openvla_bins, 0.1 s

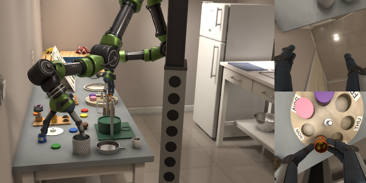R -178 22 2081, -3 96 28, 31 -26 92, 30, tips 0 -23 145, 12 24 146, -12 24 146. L -268 152 1222, -3 96 28, 99 6 -12, 126, tips 0 75 145, 12 -74 147, -12 -74 147. Base. Camera 665, 3 -96 -28

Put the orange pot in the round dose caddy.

128 129 128 128 128 128 32 128 128 128 128 128 128 128 128 128 128 128 128 128 128 128 255 128 128 128 128 128 128 128 128 128 128 128 128
